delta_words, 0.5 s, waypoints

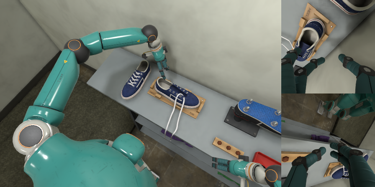R 244 786 34, -41 88 22, -89 -44 10, 9, tips 0 -14 146, 12 12 147, -12 12 146. L 53 752 515, 31 95 -4, 1 4 100, 60, tips 0 34 145, 12 -72 147, -12 -15 146. Base. Camera 1693, -9 90 42, 99 10 0

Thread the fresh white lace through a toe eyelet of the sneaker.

R open 4t500492499i500489495m500505500 L right 0 open 1t500500500i500500500m500500500 B500500500
